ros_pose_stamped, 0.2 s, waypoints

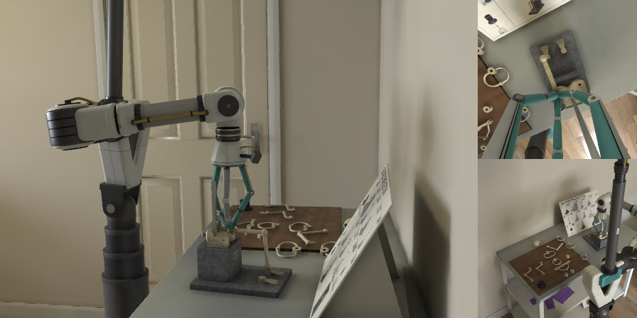R 524 -409 133, -1 1 -100, -79 -61 0, 0, tips 0 -4 198, 6 4 199, -5 4 198. Camera 897 -1583 485, -28 95 -16, 96 28 -3
pose: {position: {x: 0.5235, y: -0.4094, z: 0.1332}, orientation: {x: -0.897, y: 0.441, z: 0.004, w: 0.002}}
gripper: {position: 0.0000}
thumb: {thumb_x: 0.0000, thumb_y: -0.0043, thumb_z: 0.1984}
index: {index_x: 0.0061, index_y: 0.0040, index_z: 0.1994}
middle: {middle_x: -0.0051, middle_y: 0.0036, middle_z: 0.1982}

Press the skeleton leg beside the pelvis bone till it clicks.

pose: {position: {x: 0.5210, y: -0.4102, z: 0.1249}, orientation: {x: -0.897, y: 0.441, z: 0.005, w: -0.003}}
thumb: {thumb_x: 0.0000, thumb_y: 0.0043, thumb_z: 0.1962}
index: {index_x: -0.0056, index_y: -0.0036, index_z: 0.1949}
middle: {middle_x: 0.0027, middle_y: -0.0014, middle_z: 0.1952}
